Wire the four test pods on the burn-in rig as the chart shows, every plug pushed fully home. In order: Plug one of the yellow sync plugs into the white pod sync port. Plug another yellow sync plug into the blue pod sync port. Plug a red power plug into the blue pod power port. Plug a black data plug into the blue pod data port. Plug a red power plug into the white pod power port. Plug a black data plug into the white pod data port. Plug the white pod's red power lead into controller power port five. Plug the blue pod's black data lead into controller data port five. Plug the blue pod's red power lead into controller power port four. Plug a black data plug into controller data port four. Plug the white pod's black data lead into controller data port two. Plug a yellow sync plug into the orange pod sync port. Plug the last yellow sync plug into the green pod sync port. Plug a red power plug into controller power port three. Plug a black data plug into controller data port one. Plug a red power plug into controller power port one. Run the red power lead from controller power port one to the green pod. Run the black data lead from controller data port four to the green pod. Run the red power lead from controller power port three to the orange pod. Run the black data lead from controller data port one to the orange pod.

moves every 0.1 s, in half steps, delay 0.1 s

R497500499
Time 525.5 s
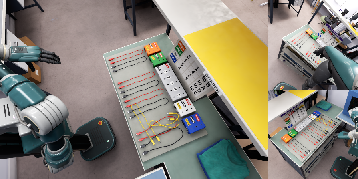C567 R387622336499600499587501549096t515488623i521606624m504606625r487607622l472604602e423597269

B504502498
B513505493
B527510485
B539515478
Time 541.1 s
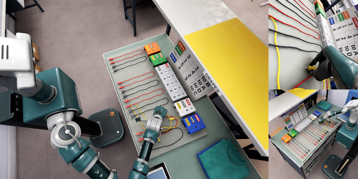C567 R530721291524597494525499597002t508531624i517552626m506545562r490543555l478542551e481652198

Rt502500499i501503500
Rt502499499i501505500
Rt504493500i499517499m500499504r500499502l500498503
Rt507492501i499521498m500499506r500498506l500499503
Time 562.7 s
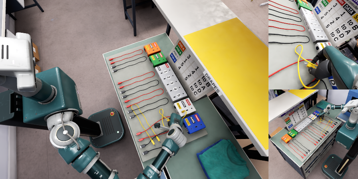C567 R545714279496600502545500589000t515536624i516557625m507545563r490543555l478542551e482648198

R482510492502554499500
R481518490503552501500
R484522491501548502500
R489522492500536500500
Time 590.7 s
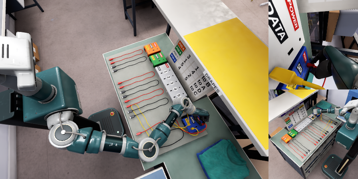C567 R593711275528562427593499535000t514538623i515559627m507545563r490543556l478541551e502658242

R497498504i500501500e505492509
Rt500499500i499501500
Rt500499499i499502499
Rt500498499i499502499
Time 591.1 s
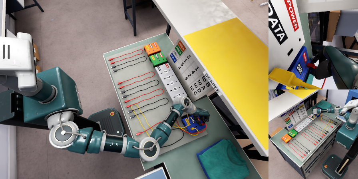C567 R593711275527562427594500535003t513535624i515561627m507545563r490543556l478541551e502657242

Rt501493500i499506498m500498503r500498503l500499503
Rt501495501i500504499m500498505r500497504
Rt501498501i500501499m500499508r500498506l501498506
R498498501i500498500r500500504l501499503
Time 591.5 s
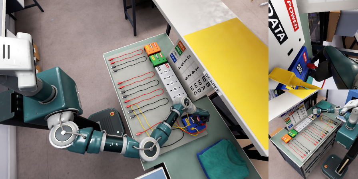C567 R593711275527562427594500535010t514530624i515566625m507543567r490540559l478540554e502656242

Rm500500504r500500503l500500503
Rm500500502r500500502l500500502
Ri500499500m500500502r500500502l501499502
Rr500500502l501500502
R496498502t501499500i500501500m499501502r500500502
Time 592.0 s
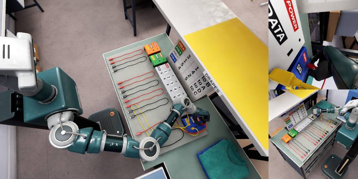C567 R593711275527562427594500535008t514530624i515564626m507543573r490540565l479539559e502656242

R494494506l500500501
R492488511t500497500i500502500
R486476517503498501500t500497500i500502500
R477468517506494503500t500497500i500502500
R462456505513488507500t500498500i500502500
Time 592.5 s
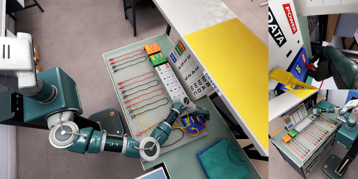C567 R592709277528563427593500536012t515528624i515566626m506544574r490540566l478539560e503656242

R450446491519480510500
R439440472526474513500
R430442459530468518500
R427452453533466523500e445458375
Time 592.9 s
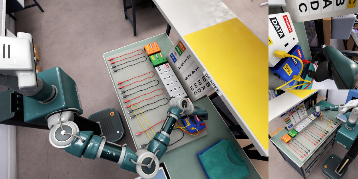C567 R583699276532573440588501547014t515526624i516568626m506544575r490540566l478539560e499651225

R427464453532466526500
R428478455530466529500
R428492455528464530500
R429498454528464530500
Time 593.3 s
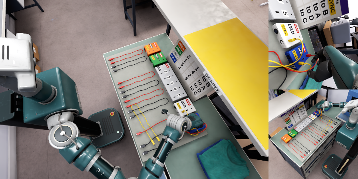C567 R568692267529589465574502567015t515526624i516568626m506544575r490540566l478539560e487644202

R431498453528466530500
R431502453525466534500
R432506455524466535500
R433510457520466537500
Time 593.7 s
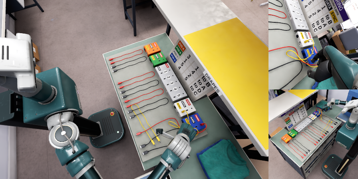C567 R554692259514598488555503584015t515526624i516568626m506544575r490540566l478539560e474639189

R433514457517466539500
R435516456515464540500
R436520458514464538500
R437526459514466538500
